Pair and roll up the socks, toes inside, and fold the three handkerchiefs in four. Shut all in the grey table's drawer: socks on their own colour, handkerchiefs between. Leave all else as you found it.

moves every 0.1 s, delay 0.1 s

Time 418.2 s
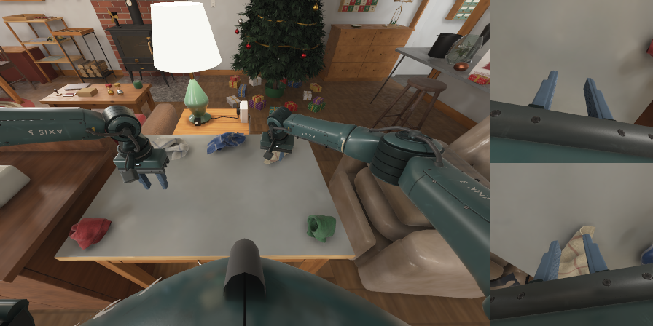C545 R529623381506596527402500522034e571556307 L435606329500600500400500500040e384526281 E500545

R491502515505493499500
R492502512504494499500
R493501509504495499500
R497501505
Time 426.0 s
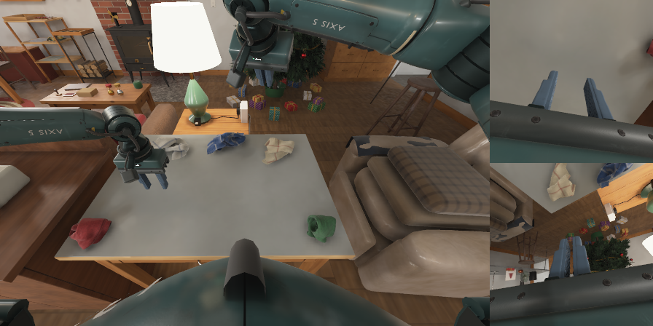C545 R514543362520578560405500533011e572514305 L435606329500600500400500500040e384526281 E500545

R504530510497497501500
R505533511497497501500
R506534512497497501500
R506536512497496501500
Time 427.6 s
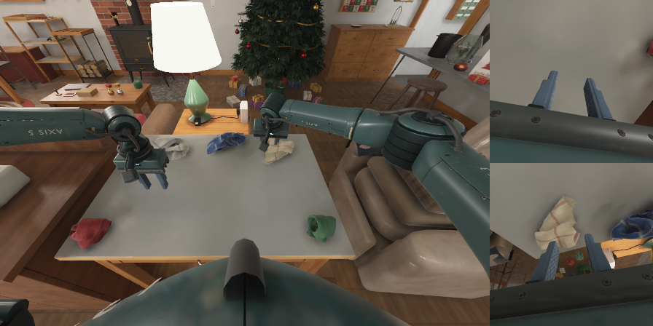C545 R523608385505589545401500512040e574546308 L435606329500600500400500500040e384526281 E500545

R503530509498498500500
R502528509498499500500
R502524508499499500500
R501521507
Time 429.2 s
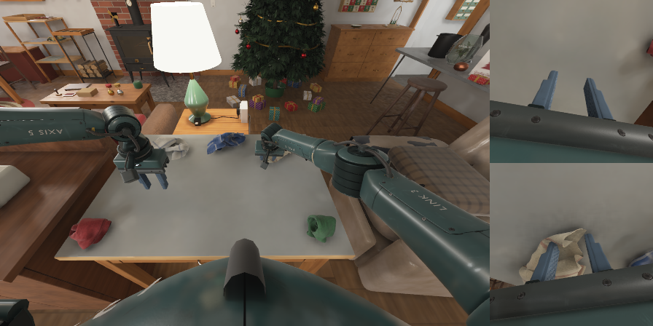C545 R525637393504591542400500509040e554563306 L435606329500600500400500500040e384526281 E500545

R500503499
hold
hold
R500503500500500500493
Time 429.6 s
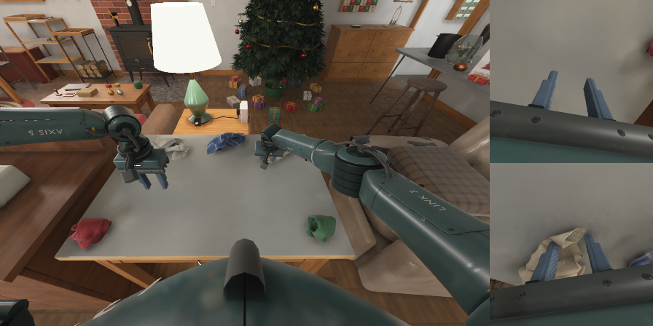C545 R525637393504590543400500509040e554563306 L435606329500600500400500500040e384526281 E500545

hold
R500502499499500500493
hold
R500502499500500500493
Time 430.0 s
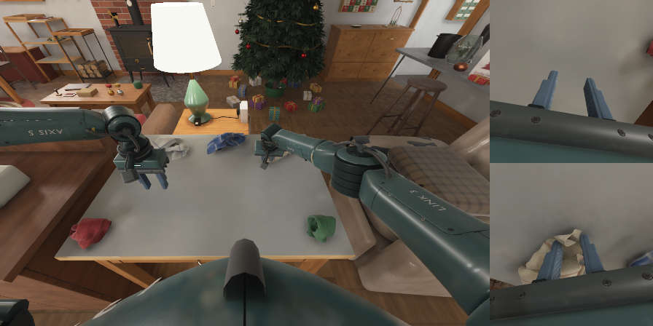C545 R525637393504591542400500509028e554563306 L435606329500600500400500500040e384526281 E500545

hold
R501502500500500500493
hold
R499502499499500500494
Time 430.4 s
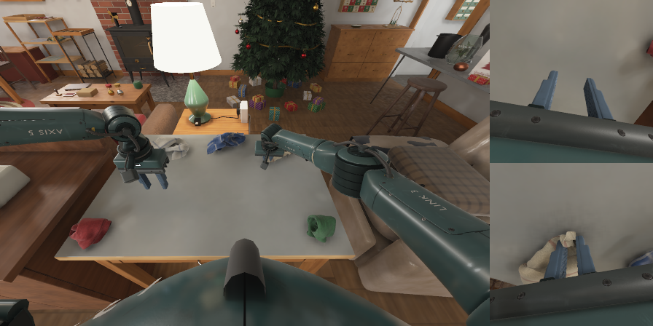C545 R525637393504590543400500509015e555563306 L435606329500600500400500500040e384526281 E500545

hold
R500502500500500500497
R500502500
R501502499500500500497
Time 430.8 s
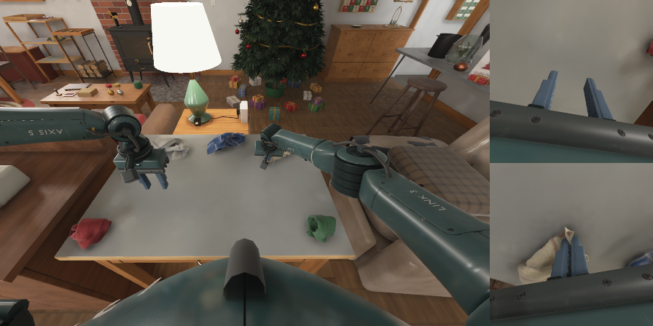C545 R524637393504590543400500509002e554563306 L435606329500600500400500500040e384526281 E500545

hold
hold
R501502500499500500504
hold
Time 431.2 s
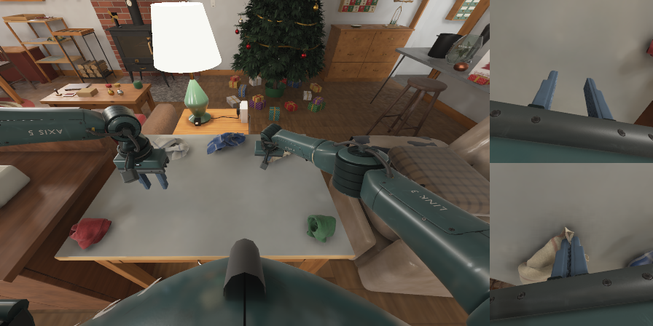C545 R525637393503590543400500508002e555563306 L435606329500600500400500500040e384526281 E500545

hold
hold
hold
R501496498
R501488497
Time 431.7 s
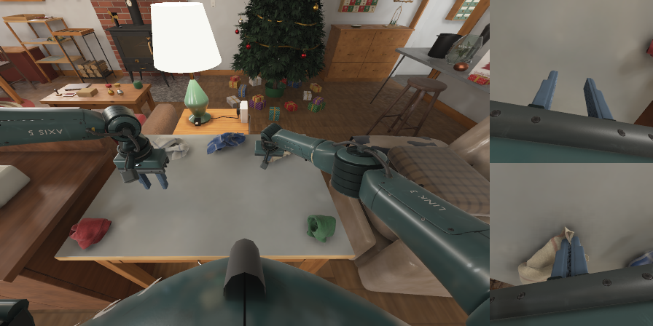C545 R525636393504591542400500508002e556563306 L435606329500600500400500500040e384526281 E500545

R500481496
R500478495
R500475495
R500475495
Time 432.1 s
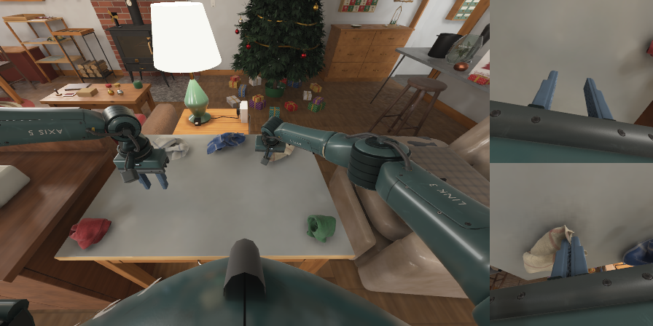C545 R525628391504591542400500509002e562559308 L435606329500600500400500500040e384526281 E500545

R500473494
R499473493
R498471492501501500500e515488500
R497469491
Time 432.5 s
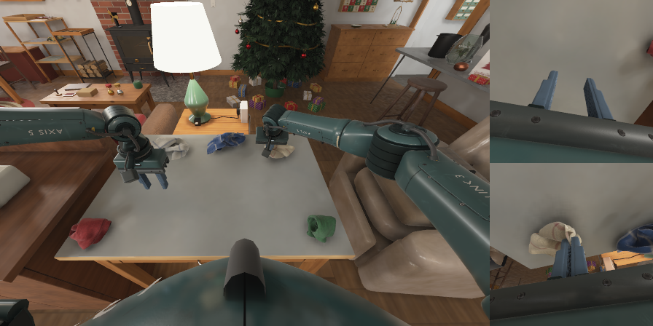C545 R524616388504590543400500509002e569552308 L435606329500600500400500500040e384526281 E500545

R497466489501502500500
R496464488501502500500
R496464488502502500500
R495463488502502500500
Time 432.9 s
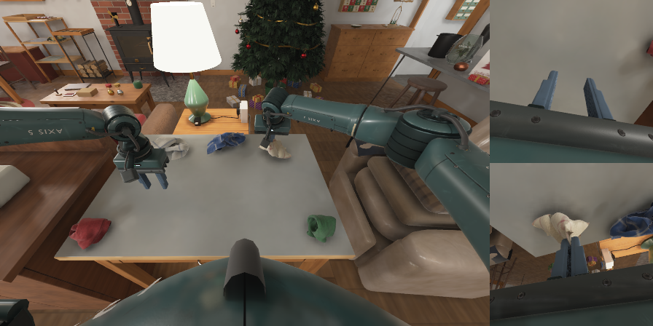C545 R523601383505589545401500511002e575545308 L435606329500600500400500500040e383526281 E500545

R495462487502502500500
R494461486502503500500
R494461486502503499500
R493462486502503499500
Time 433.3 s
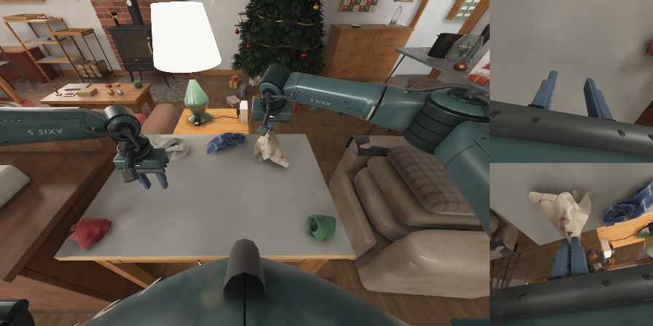C545 R521584377507588548401500515002e578537308 L435606329500600500400500500040e383526281 E500545

R493462486502503500500
R493462486503503500500
R494464486503502499500
R494465486502502499500
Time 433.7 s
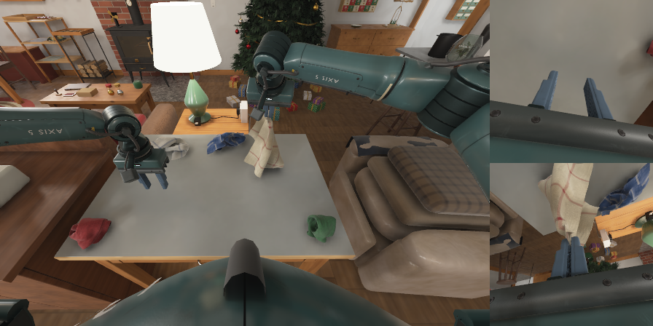C545 R518567371510585551402500519002e578528307 L435606329500600500400500500040e383526281 E500545

R494466488502503499500
R494468488502503500500
R494471489502502500500
R495473490502502499500
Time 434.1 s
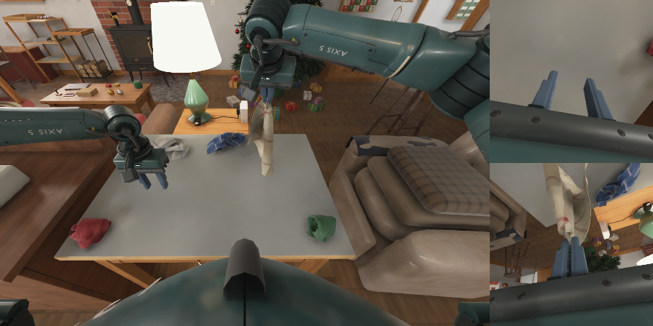C545 R515552365512584554403500523002e576519306 L435606329500600500400500500040e384526281 E500545

R495476491502502499500
R496479492
R497482494501502500500
R498486495
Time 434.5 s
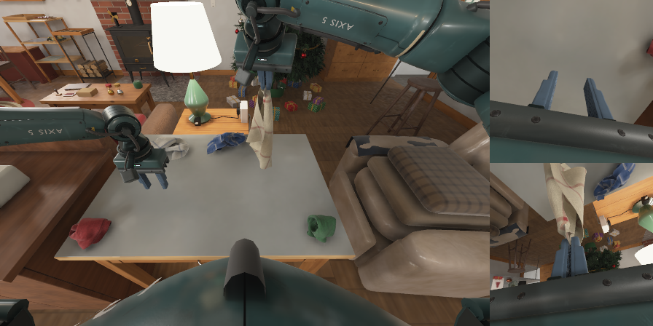C545 R513543361514582555403500525002e574515305 L435606329500600500400500500040e384526281 E500545

R498493497
R500498499
hold
hold
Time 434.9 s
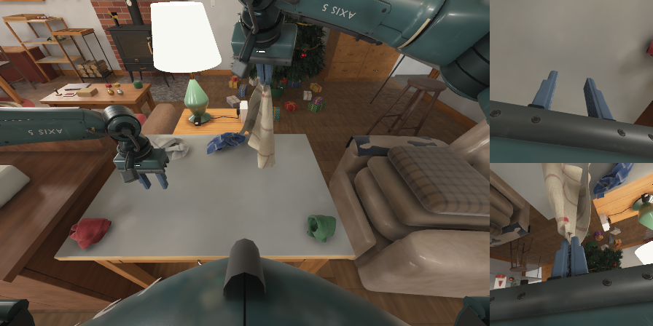C545 R513540360515582555403500526002e573513305 L435606329500600500400500500040e384526281 E500545

hold
hold
hold
hold
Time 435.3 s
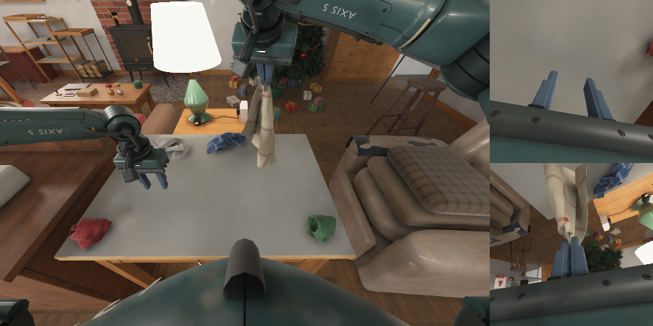C545 R513540360515582555403500526002e573513305 L435606329500600500400500500040e384526281 E500545

hold
hold
hold
hold
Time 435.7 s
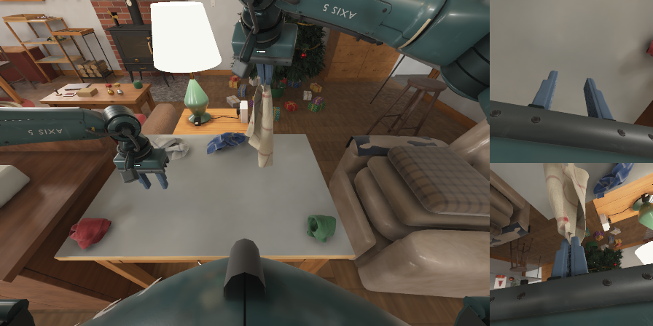C545 R513540360515582555403500526002e573513305 L435606329500600500400500500040e384526281 E500545

hold
hold
hold
hold
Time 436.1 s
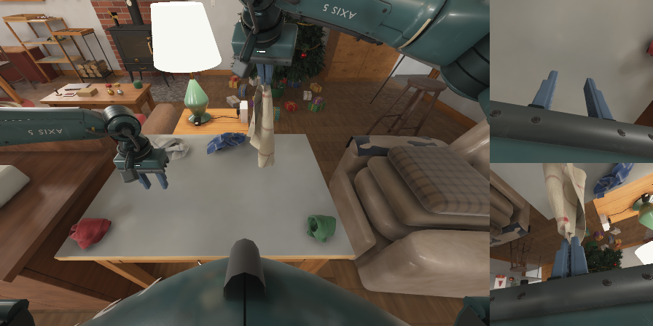C545 R513540360515582555403500526002e573513305 L435606329500600500400500500040e384526281 E500545

hold
hold
hold
hold
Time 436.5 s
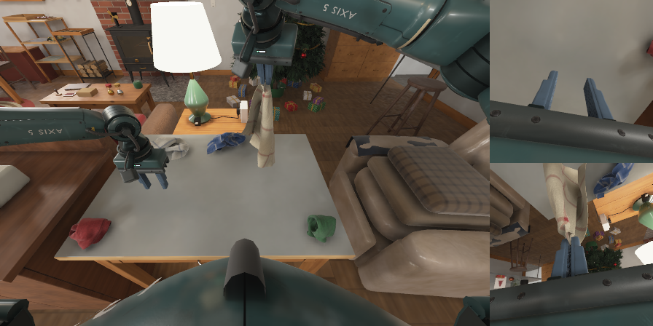C545 R513540360515582555403500526002e573513305 L435606329500600500400500500040e384526281 E500545

hold
hold
hold
hold
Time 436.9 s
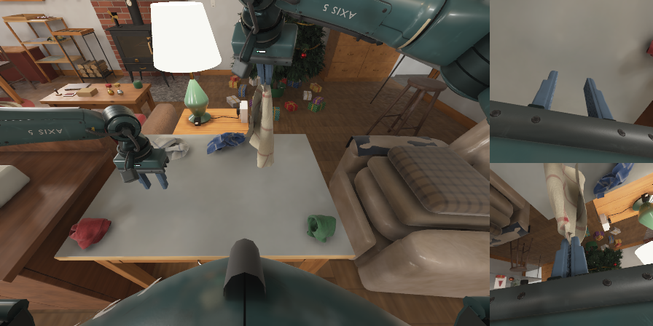C545 R513540360515582555403500526002e573513305 L435606329500600500400500500040e384526281 E500545

hold
hold
hold
hold
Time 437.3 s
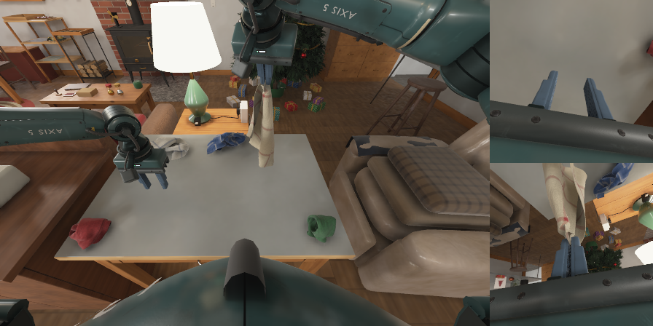C545 R513540360515582555403500526002e573513305 L435606329500600500400500500040e384526281 E500545

hold
hold
hold
hold
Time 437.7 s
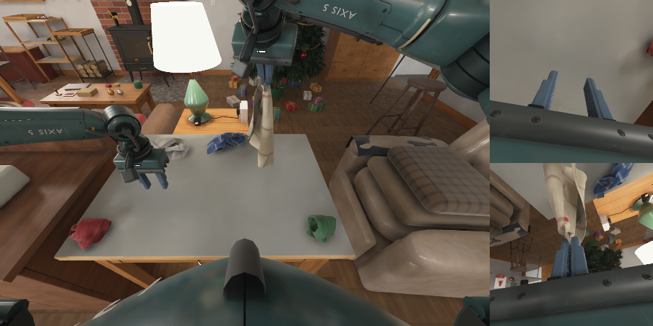C545 R513540360515582555403500526002e573513305 L435606329500600500400500500040e384526281 E500545

hold
hold
hold
hold
